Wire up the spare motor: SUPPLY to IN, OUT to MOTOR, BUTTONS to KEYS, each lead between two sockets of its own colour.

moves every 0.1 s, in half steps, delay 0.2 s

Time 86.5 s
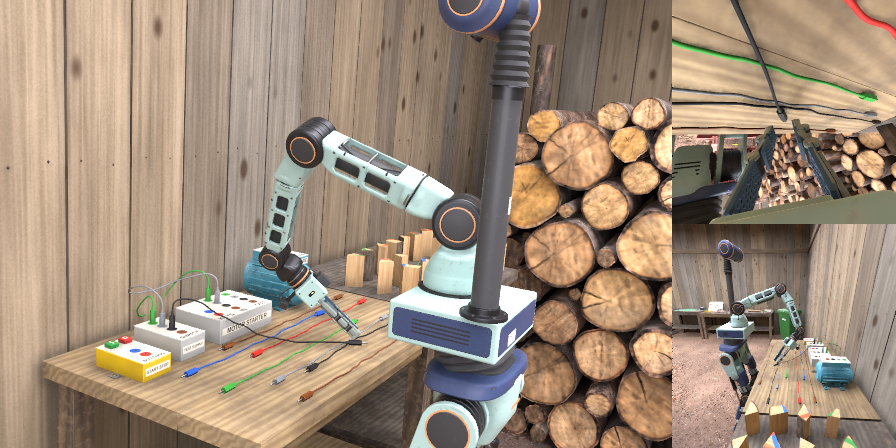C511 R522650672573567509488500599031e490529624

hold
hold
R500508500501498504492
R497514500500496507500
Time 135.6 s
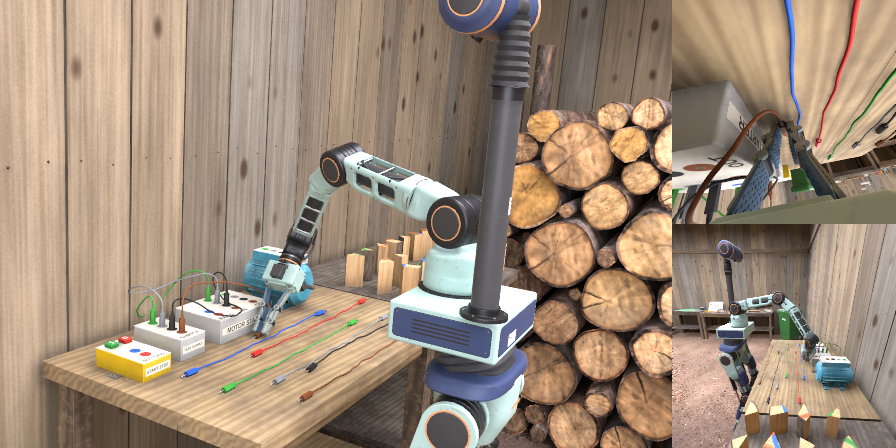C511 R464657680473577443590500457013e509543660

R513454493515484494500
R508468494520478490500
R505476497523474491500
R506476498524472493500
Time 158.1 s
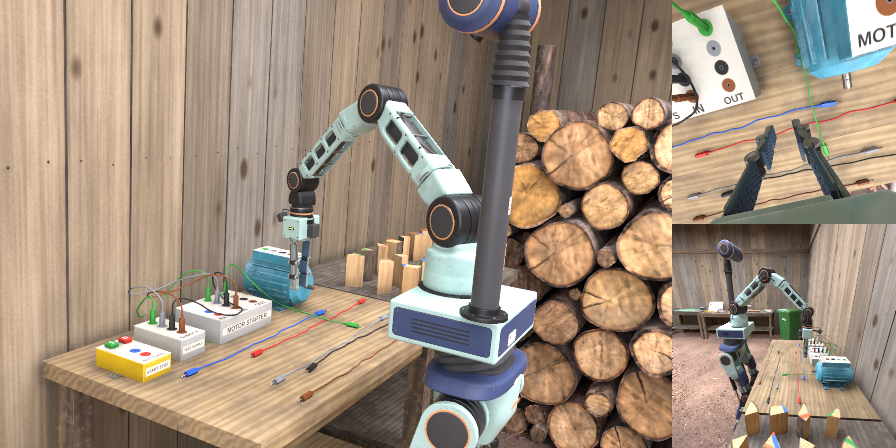C511 R487631706506600497551500586031e529507656

R572506505481496467500
R572508505483494466500
R571510506483494466500
R565522505483494466500
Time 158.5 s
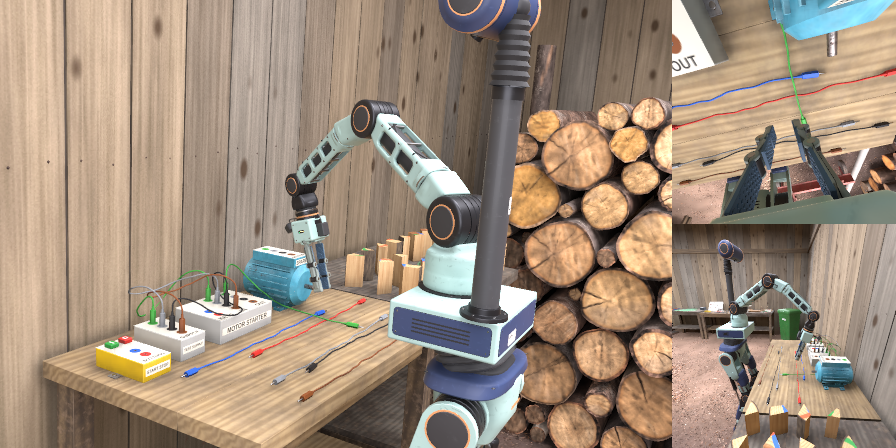C511 R503632707530594483548500588031e525517661

R558534505484494467500
R544544503485496469500
R530550501487496472500
R517554500490496480500
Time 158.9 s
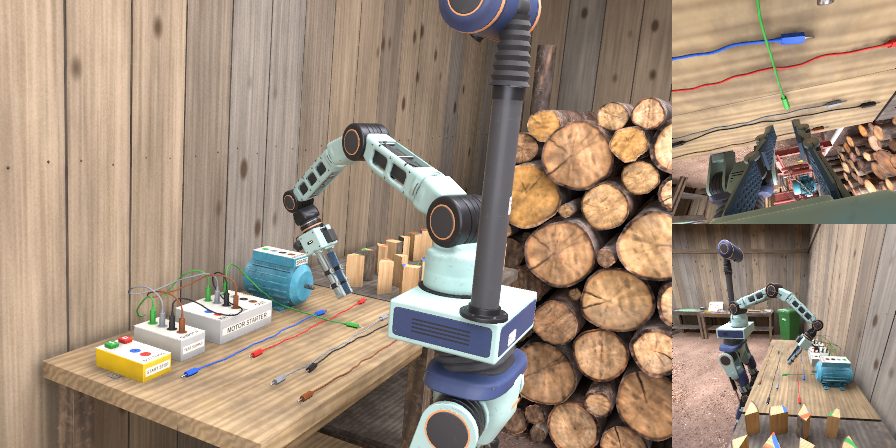C511 R517636708553580474544500590031e521531666

R507552500496498488500
R503544500498500494500
R500530500
R500516500
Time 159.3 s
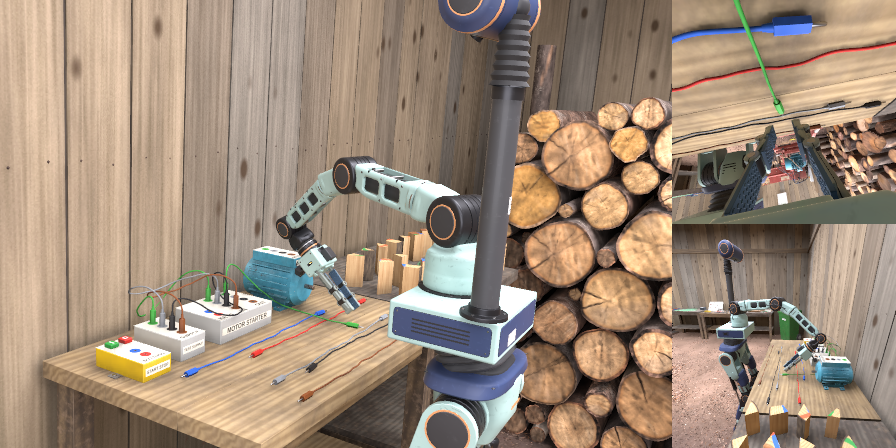C511 R521647708566569469542500591031e517552669

hold
hold
hold
hold
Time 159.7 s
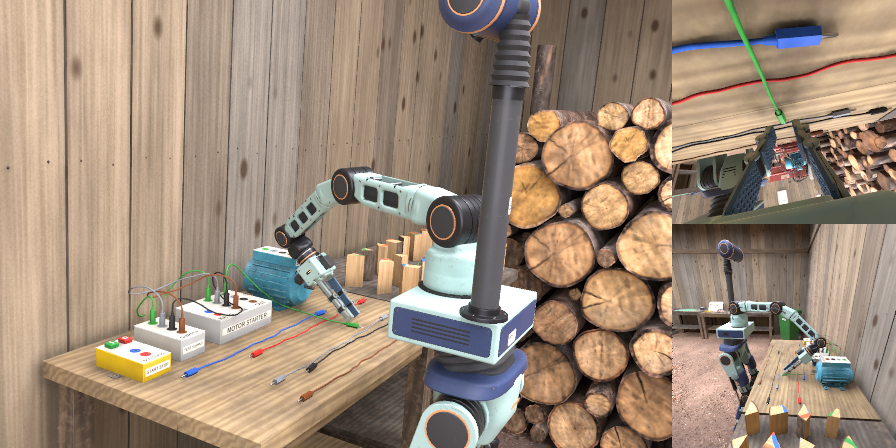C511 R521651708567568469542500591031e516556669

R498508501502498503492
R496518501503496508500
R494522499502496506500
R496522501
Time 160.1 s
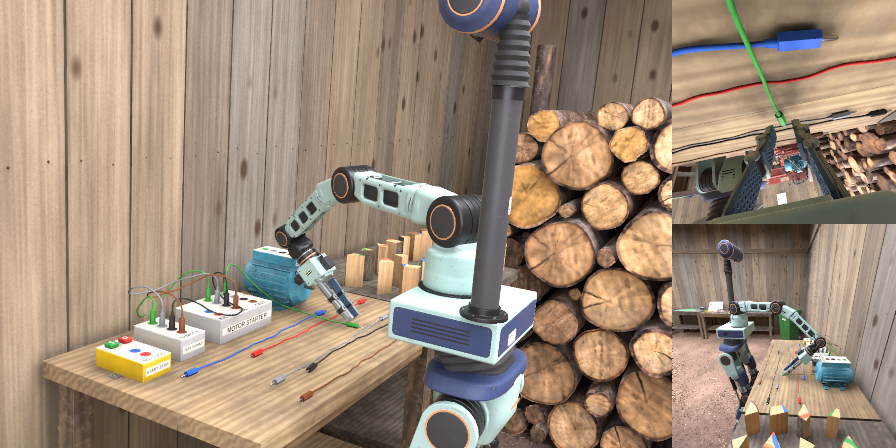C511 R521652709566569470542500591030e516556669

R497516500
hold
hold
R500500500501500502484
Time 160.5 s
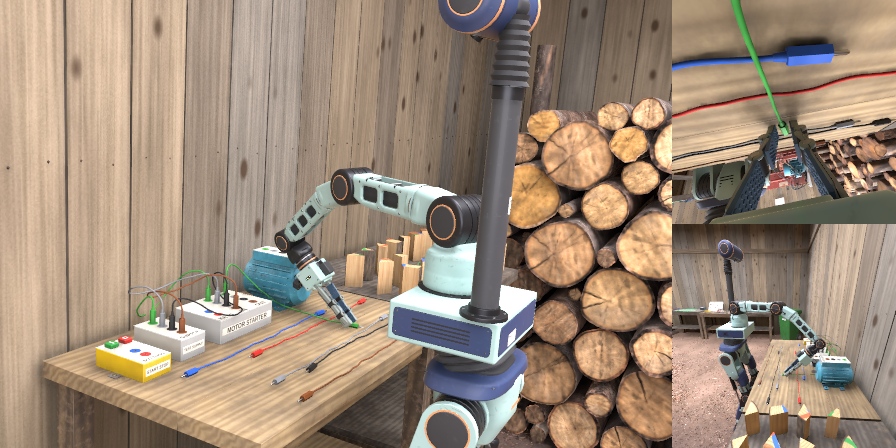C511 R520656709565571472540500592023e516557669

hold
R500500500500500500500
hold
hold
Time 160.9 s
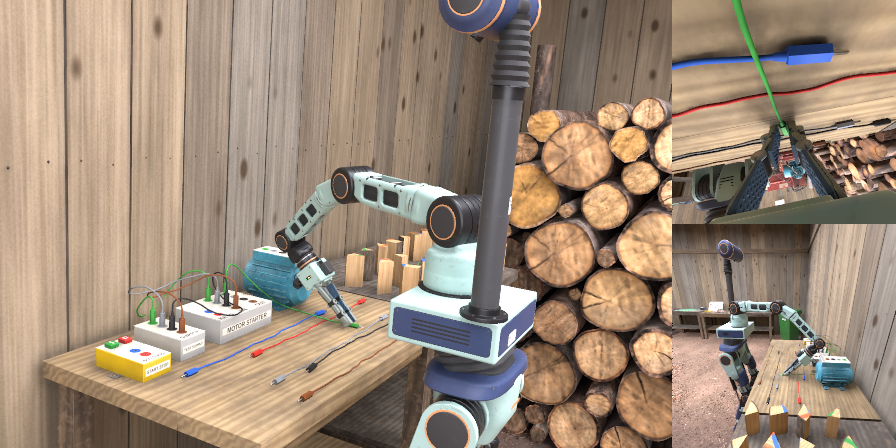C511 R520656708564571472540500592014e516556669

hold
R500482500
R500452500501500502500
R500424500504502509500
